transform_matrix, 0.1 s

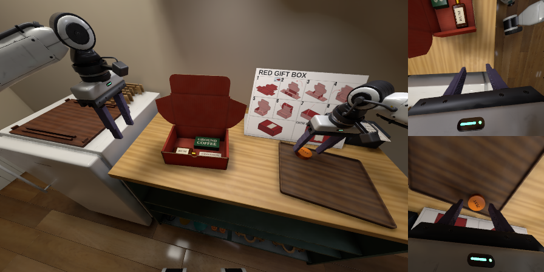R 512 -417 44, 17 -2 -98, 11 99 0, 78. L 504 270 162, 0 0 -100, -99 12 0, 60. Base. Head 0 43. Camera 152 0 458, 73 0 -69, 0 -100 0
right matrix: -0.978 0.114 0.172 0.512 0.112 0.993 -0.021 -0.417 -0.173 -0.001 -0.985 0.044; gripper: 0.078
left matrix: -0.121 -0.993 -0.004 0.504 -0.993 0.121 0.002 0.270 -0.001 0.004 -1.000 0.162; gripper: 0.060
base: 0.000 0.000 0.000
head: -0.001 0.759

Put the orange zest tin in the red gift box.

right matrix: -0.978 0.115 0.172 0.512 0.113 0.993 -0.023 -0.417 -0.174 -0.003 -0.985 0.025; gripper: 0.072
left matrix: -0.121 -0.993 -0.004 0.504 -0.993 0.121 0.003 0.270 -0.003 0.004 -1.000 0.162
